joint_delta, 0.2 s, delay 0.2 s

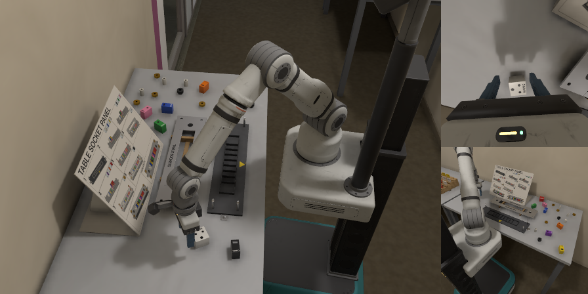R joints -50 39 100 0 41 16, 418 422 66, 0 0 -100, 56 -83 0, 64. Torso joints 480. Base. Camera 179 1176 1145, 14 -72 -68, -98 -20 1

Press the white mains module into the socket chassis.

R492462582497462493500 B500500500
